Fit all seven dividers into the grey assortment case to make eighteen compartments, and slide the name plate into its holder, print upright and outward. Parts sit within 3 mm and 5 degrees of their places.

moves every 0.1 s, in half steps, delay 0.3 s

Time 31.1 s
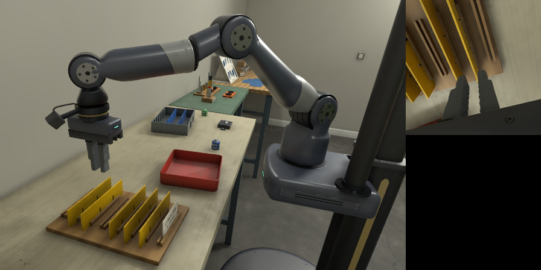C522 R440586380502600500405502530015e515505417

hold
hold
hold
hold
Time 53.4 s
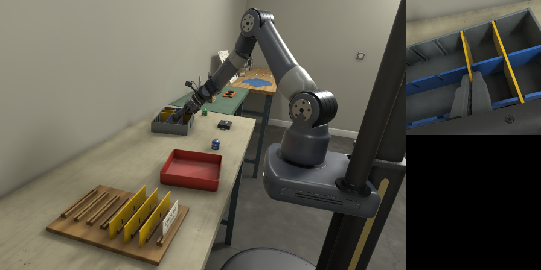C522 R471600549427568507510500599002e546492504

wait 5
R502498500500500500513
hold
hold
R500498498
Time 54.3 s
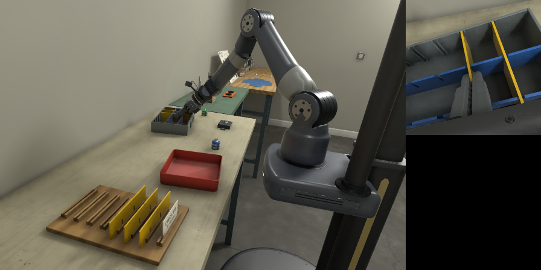C522 R471600549427568507510501599002e546492504

hold
R502482498
R501456496
R499434472500496502500
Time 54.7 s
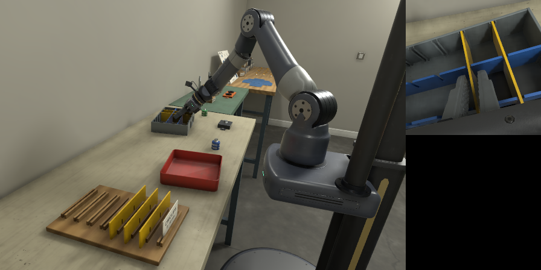C522 R471600549427568507510501599015e546491504

R496426434500488502500
R494436399497480496500
R494460377492476491500
R494482367488472488500
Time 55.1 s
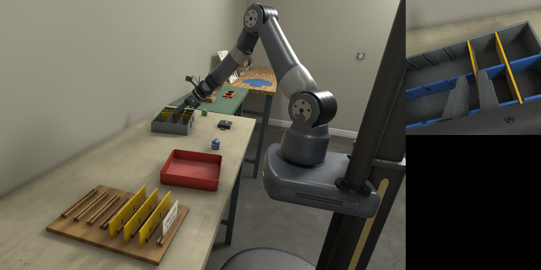C522 R471590545427568505508501600015e549483496

R494494365487470486500
R493500363489468482500
R496502365491466481500
R498502364490464479500
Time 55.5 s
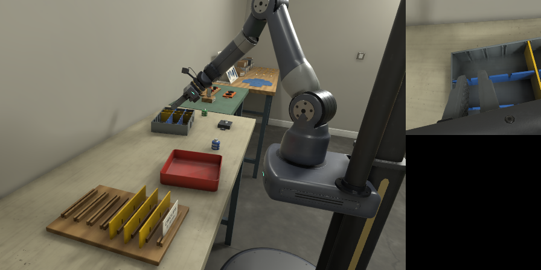C522 R470582518432572488490507599015e550475484

R498502366494464479500
R498502366498462478500
R498502368500462480500
R499500370504462479500
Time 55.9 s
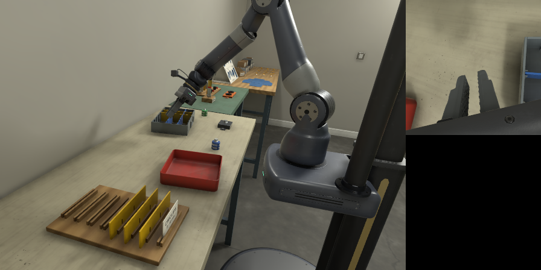C522 R469582489449580468467516593015e547473474

R499500370507460481500
R497500372511460482500
R498502376513462483500
R498502376516464485500
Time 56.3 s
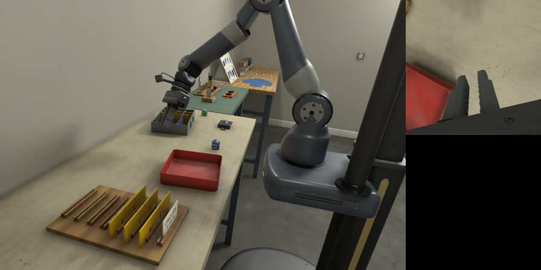C522 R468583456476588459442521579015e542473463

R498500376518464487500
R496498377521466490500
R494500379523468494500
R493500381524470498500
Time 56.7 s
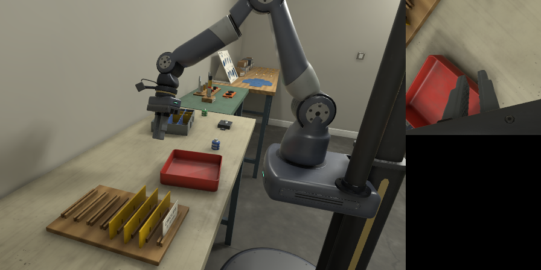C522 R468584432496594465426521565015e536475449

R491500382525472502500
R488500380523474506500
R488500380522478508500
R489504384516480509500
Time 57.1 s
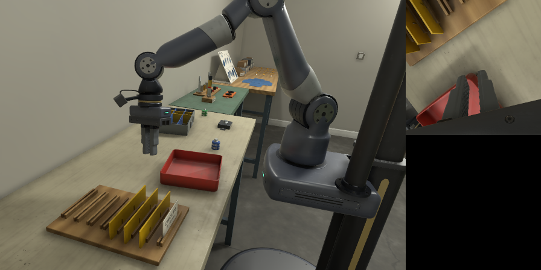C522 R466584402506599486412512546015e532480432

R490510388508482511500
R493518416503486508500
R496524446501492504500
R500520476498496500500
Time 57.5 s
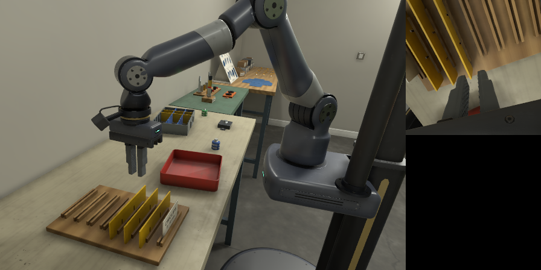C522 R464586377501600499405501533015e530488416

R501508492
hold
hold
hold
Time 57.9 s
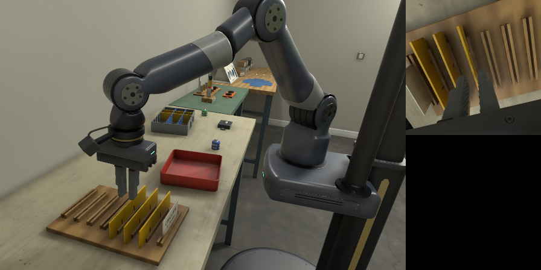C522 R463590369500600500404500529015e528492411

hold
R501498504
R503498506
R503498506
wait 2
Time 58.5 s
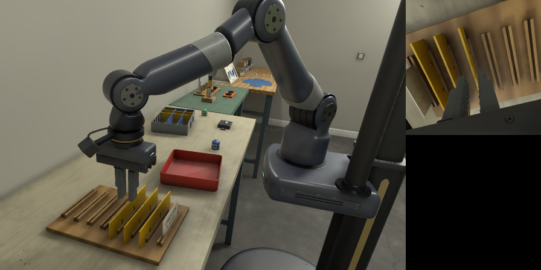C522 R463590369500600499404500529015e528492411

R502502502
R502518502
R502536500
R502542500
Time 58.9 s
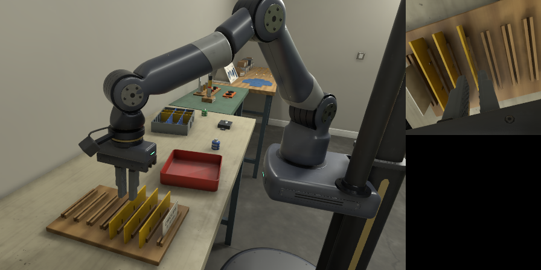C522 R463590369500600499404500529015e528492411

R502534500
R502522502
R502510502500500500485
hold
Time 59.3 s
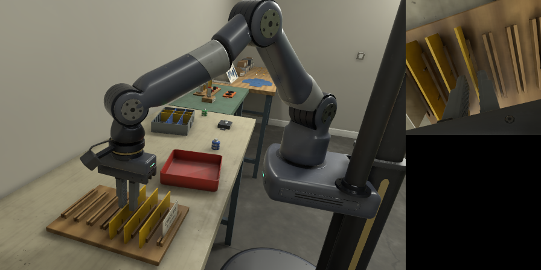C522 R464598369500600499404500529015e526495410

hold
hold
R500494502
R500470502
